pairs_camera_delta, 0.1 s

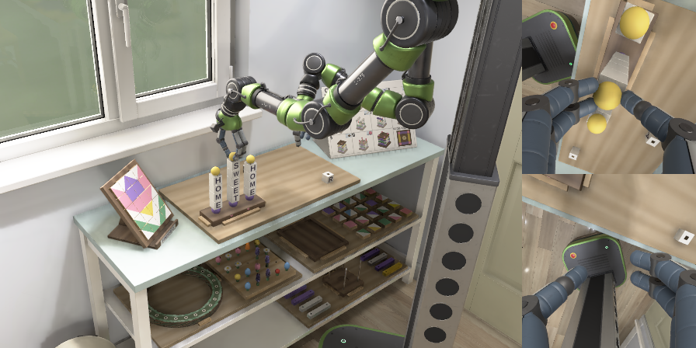R 135 -118 1832, -3 87 49, 41 -44 80, 43, tips 0 -31 145, 12 29 147, -12 29 146. L -92 -66 1802, 9 91 40, -77 -19 61, 21, tips 0 20 145, 12 -19 146, -12 -18 147. Base. Camera 1075, 3 -87 -49

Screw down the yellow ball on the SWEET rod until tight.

R: position x=+0 y=+0 z=+0 grip=+1 thumb thumb_x=+0 thumb_y=+0 thumb_z=+0 index index_x=+0 index_y=+0 index_z=+0 middle middle_x=+0 middle_y=+0 middle_z=+0 | L: position x=+0 y=-1 z=-1 rotation rx=+0.3 ry=-10.8 rz=-6.1 grip=+4 thumb thumb_x=+0 thumb_y=+2 thumb_z=+0 index index_x=+0 index_y=-3 index_z=+0 middle middle_x=+0 middle_y=-3 middle_z=+0 | base forward=+0 left=+0 turn_left=+0.0
